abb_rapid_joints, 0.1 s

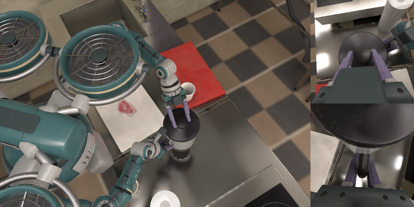R joints 72 -8 -99 75 55 -52 -145, 346 178 167, 29 46 -84, 85 -52 0, 18. L joints -60 105 54 106 111 -50 -28, 384 245 289, 35 -43 -83, -76 -64 1, 50. Torso joints 712. Camera 464 -136 1204, -20 42 -89, 96 28 -8
T_ROB_R: MoveAbsJ [71.6,-7.9,-98.6,75.2,54.8,-51.7,-144.6], vmax, fine, tool0;
T_ROB_R: g_MoveTo 17.9;
T_ROB_L: MoveAbsJ [-60.3,104.9,54.2,106.1,111.2,-50.4,-28.2], vmax, fine, tool0;
T_ROB_L: g_MoveTo 49.8;
Set_torso [711.8];

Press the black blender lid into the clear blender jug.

T_ROB_R: MoveAbsJ [71.8,-7.1,-98.4,76.5,53.6,-51.1,-143.6], vmax, fine, tool0;
T_ROB_R: g_MoveTo 0.1;
T_ROB_L: MoveAbsJ [-57.4,106.1,48.7,105.9,112.5,-47.5,-29.4], vmax, fine, tool0;
T_ROB_L: g_MoveTo 40.4;
Set_torso [710.6];
